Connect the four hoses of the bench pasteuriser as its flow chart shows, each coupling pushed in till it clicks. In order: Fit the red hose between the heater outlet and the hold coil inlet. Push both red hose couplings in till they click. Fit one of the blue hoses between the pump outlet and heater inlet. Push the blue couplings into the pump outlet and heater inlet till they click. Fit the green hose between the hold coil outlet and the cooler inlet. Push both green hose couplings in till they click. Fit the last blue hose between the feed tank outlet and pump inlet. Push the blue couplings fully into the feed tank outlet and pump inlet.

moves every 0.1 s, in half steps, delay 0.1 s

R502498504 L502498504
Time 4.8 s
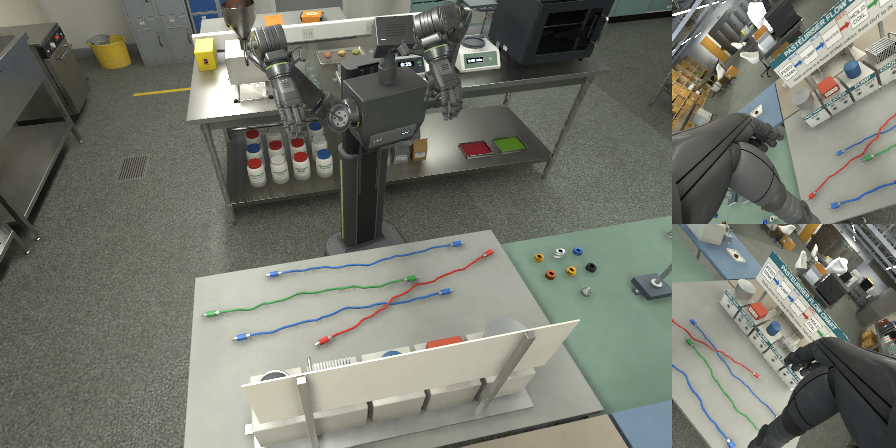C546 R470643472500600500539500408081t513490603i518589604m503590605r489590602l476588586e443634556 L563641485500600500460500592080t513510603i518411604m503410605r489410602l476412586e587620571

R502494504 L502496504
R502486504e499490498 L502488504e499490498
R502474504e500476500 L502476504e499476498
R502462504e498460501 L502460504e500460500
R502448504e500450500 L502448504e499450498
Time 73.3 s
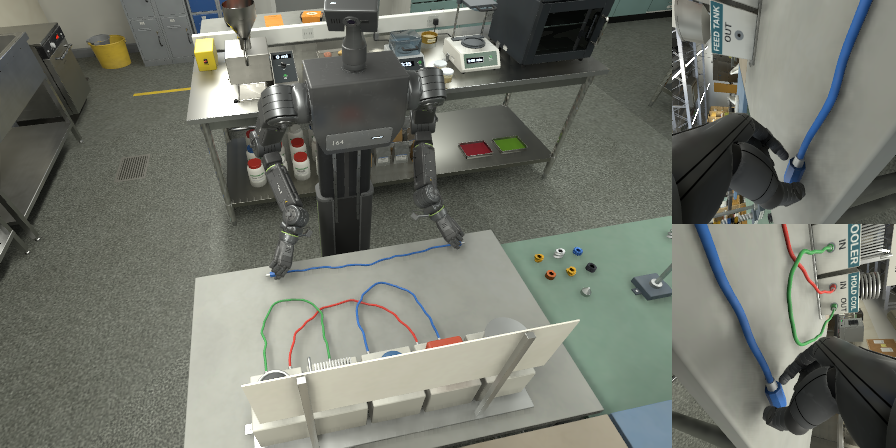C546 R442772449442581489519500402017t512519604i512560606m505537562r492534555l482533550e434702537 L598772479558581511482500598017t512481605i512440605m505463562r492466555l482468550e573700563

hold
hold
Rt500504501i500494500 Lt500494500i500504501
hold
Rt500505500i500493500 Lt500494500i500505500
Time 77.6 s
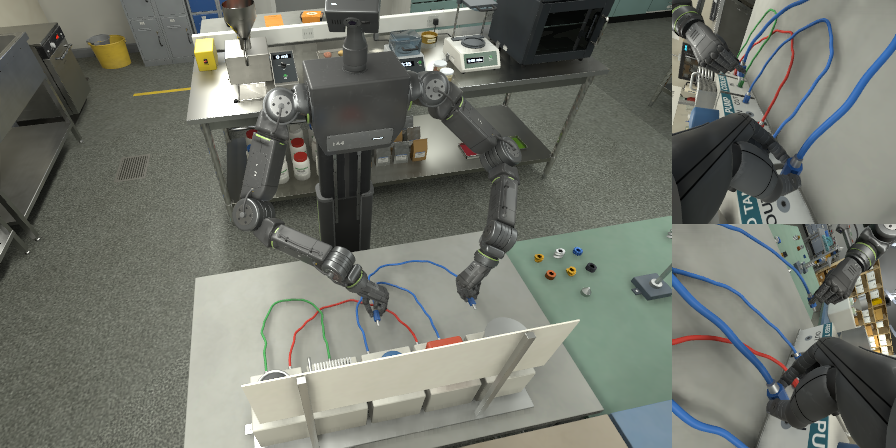C546 R525750392506590457599500514006t512526604i513550606m506538552r492535547l482535543e440702448 L589751403521589459597487522004t512473604i513449605m506462553r491465547l482465543e617692494

R516556486477492497500 L499552487482508493500
L500526496489504496500
hold
L499500503
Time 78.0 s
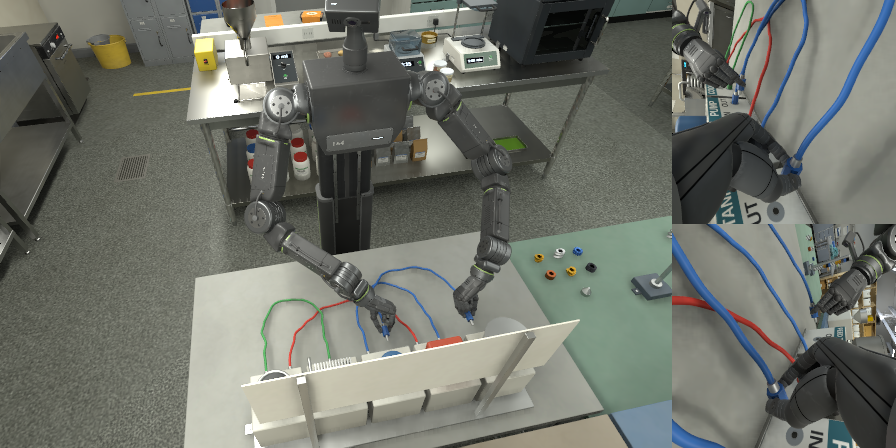C546 R528759388510584447598500519006t514526604i513550606m506538552r492536547l482535543e444704449 L589759400522583449597486518004t512473604i513449605m506462553r491465547l482465543e614695493

hold
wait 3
R497498503 L497496503
hold
hold
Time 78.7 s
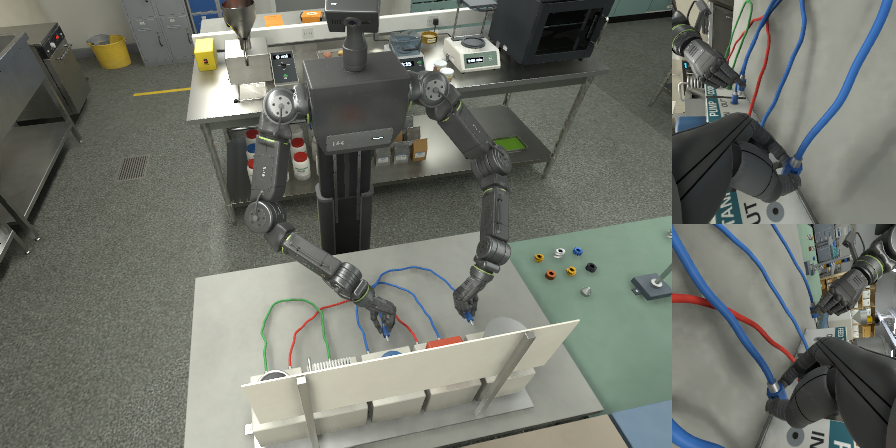C546 R528760389510584446598500518006t514526604i513550606m506538552r492536547l482535543e444704449 L589759400522583449597486518004t512473604i513449605m506462553r491465547l482465543e614695494

R499498503 L497498503
hold
Rt502525490
R499498503 L499498503
R500498496 L500498496
R504500483502498499500 L503500481502502499500
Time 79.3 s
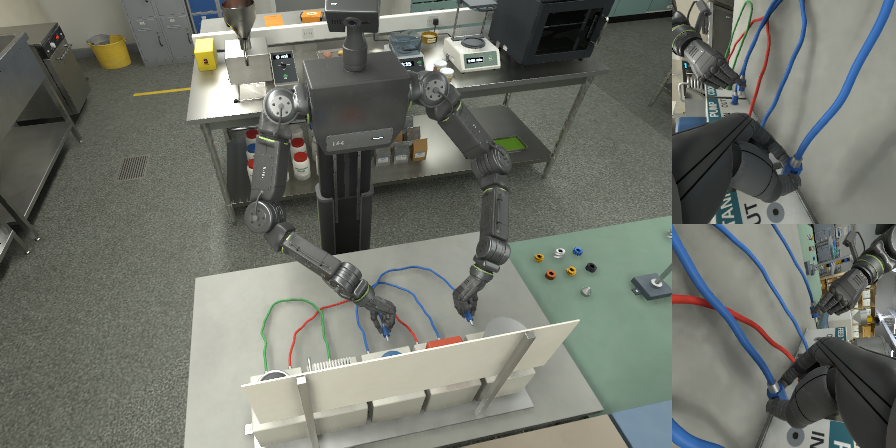C546 R528760389510584446598500518006t513526604i513550606m506538552r492536547l482535543e444704449 L589759400522583449597486518004t512473604i513449605m506462553r491465547l482465543e614695494

R507502462502496499500 L507502462
R512504442502492499500 L512504442503502501500
R512504433500492500500 L513504435503502501500
R511500441 L510502443
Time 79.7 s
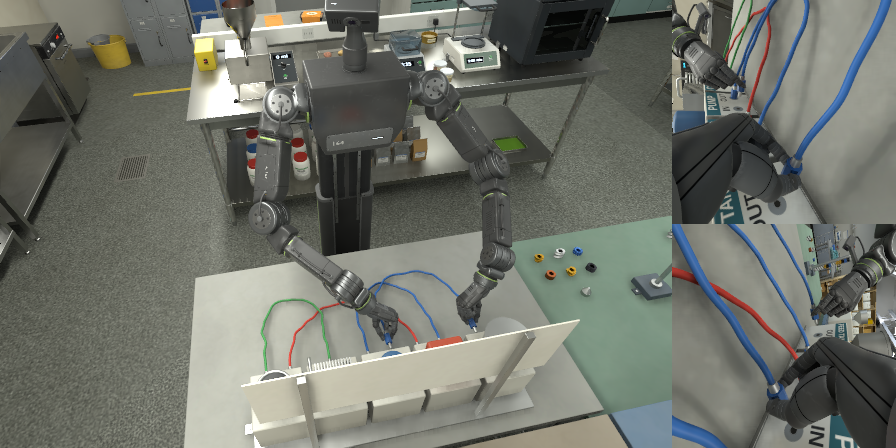C546 R530760380512584448598500522006t513526604i513550606m506538552r492536547l482535543e450700443 L591760392521584450598486517004t512473604i513449605m506462553r491465547l482465543e610696485

R509498455500498500500 L507498456
R504496465 L505496467
R504496474 L504496474
R502498480 L502496480
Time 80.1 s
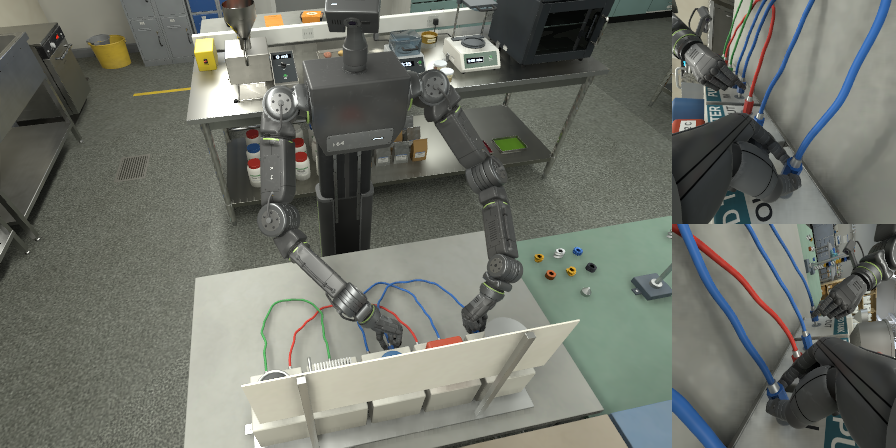C546 R531761374512585448597500523006t513526604i513550606m506538552r492536547l482535543e456698440 L592761385520584450598486516004t513472604i513449605m506462553r491465547l482465543e606695478

R502498484 L502498484
hold
L500500491
hold
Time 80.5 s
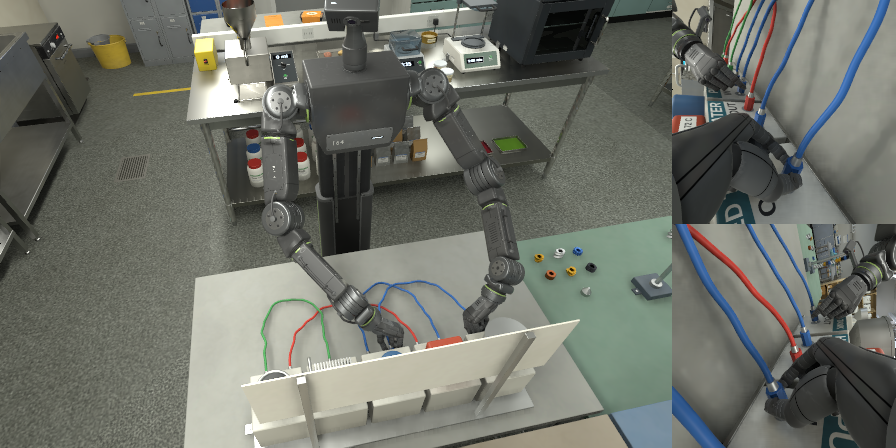C546 R532761372512585448597500523006t515526604i513550606m506538552r492536547l482535543e458697439 L592760384520584450598486516004t514472604i513449605m506462553r491465547l482465543e604695476

hold
hold
R496500506498502501500t501521493i504479491 L498500505497498499500t501479492i503519492r500499500
R495500518497506499500t500508498i501492498 L496500517495498498500t500492498i501508498
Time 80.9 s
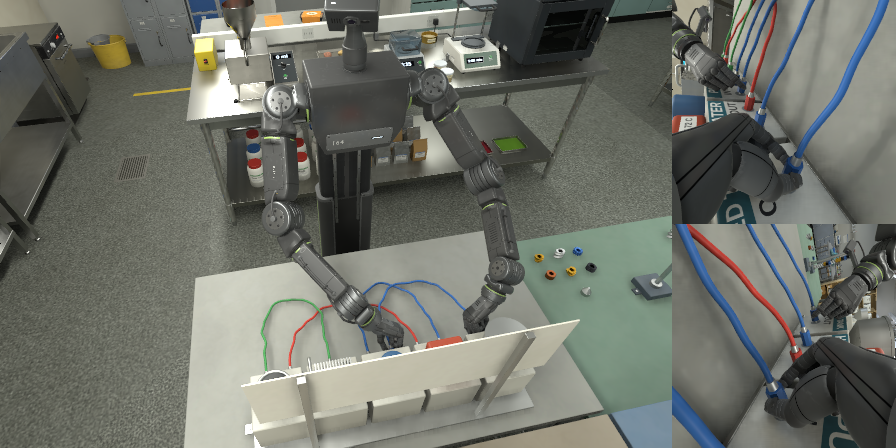C546 R532760372512584448597500523006t515526604i513550606m506538552r492536547l482535543e458697439 L592760384521584450598486516004t514472604i513448605m506462553r492464547l482465543e605695476

R492502532496508500500t500499500i500501500 L492502532495498498500t500501500i500499500r500501500
R490502542495508498500t501499500i500501500 L492502541495498498500t501501500i500499500r500501500
R491500539t502498500i500501500 L488498538t501501500i500499500
Rt501498500i500501500 Lt501501500i500498500
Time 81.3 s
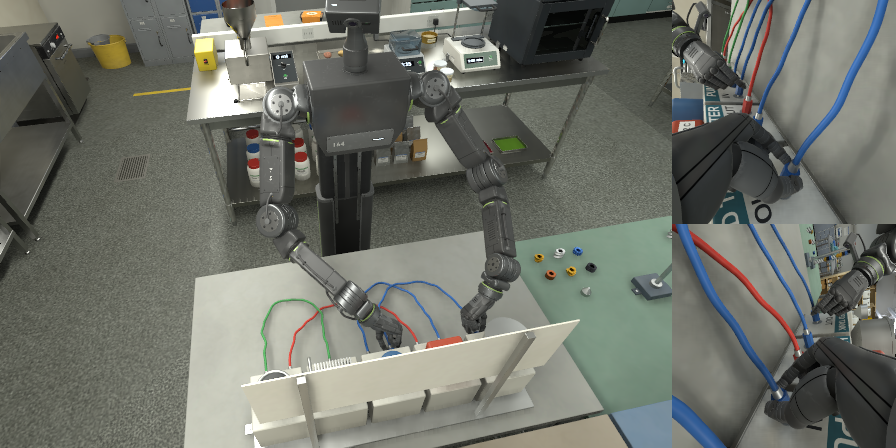C546 R530761376510583445598500519009t514524605i513552606m506538552r492536547l482535543e452700443 L591761388522582448597485518008t514475605i513447606m506462553r492465547l482465543e608696483

Ri500504500m500500502r500500501l500500501 L496498511498500501500t500502500i500499500m500500502r500500501l500500501
Rt499500500m500500503r500498503l500499503 Li500499500m500501503r500500503l500501503
Ri500502499m500499507r500498505 Lt499501500m500501506r500501503l501502503
Rt499501500m500499504r500499503l500498504 Lm500500504r500501505l500501504
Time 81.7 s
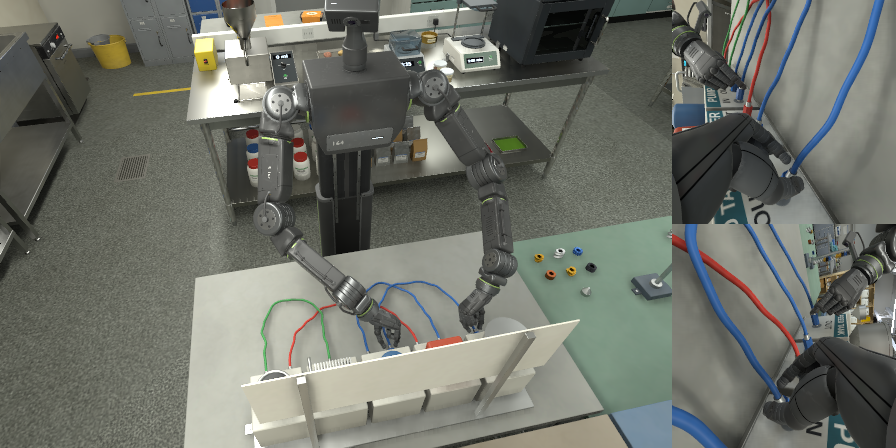C546 R530761378510583445598500519011t514523605i513555606m506538556r492534550l482534545e451700443 L591761389522582447597486518009t514476605i513445606m506463556r492465550l482466545e608696484

Rt499506500i500493500m499499507r500499506l501499505 L499496503t499494500i500506500m499501506r500501506l500501505
R497496503i500495500 L499496503
R497496499t499506500i500494500m500500503 L499496498t500494500i501506500
R499496494t500503499i501496499r500500501 L500496491t500496499i501505499
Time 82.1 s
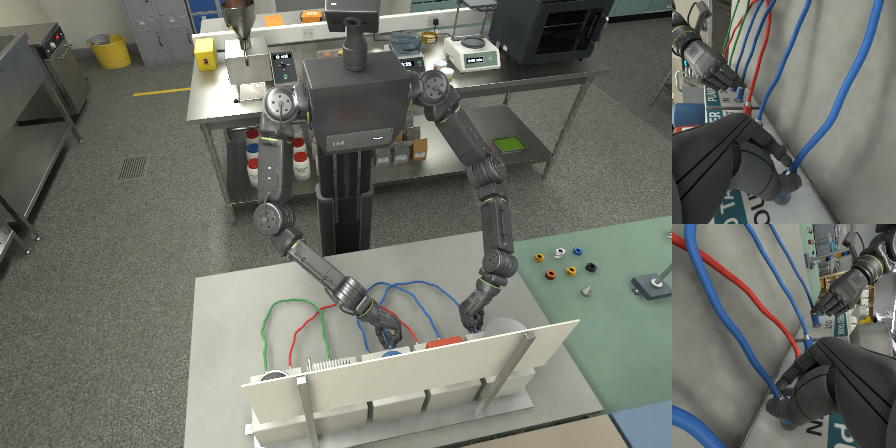C546 R530761378510583445598500519003t513528605i513550606m505537562r492533556l482533550e451700443 L591761389522582447597486518001t513471605i513450606m505464562r492466555l482467550e608696484

R501496487t500506498i501492498m500500499r500500499l500500499 L503496486t501492497i502509497m500500499r500500498l500500499
R503496481t501511496i502489496m500500497r500500497l500500498 L503496481t501487495i502513495m501500497l501500498
R503496477t501513496i502487495 L503496477r500500497
R504498470i502487495m500500497r500500497l501500498 L505498472t499492498i501508497m500500497l501499498
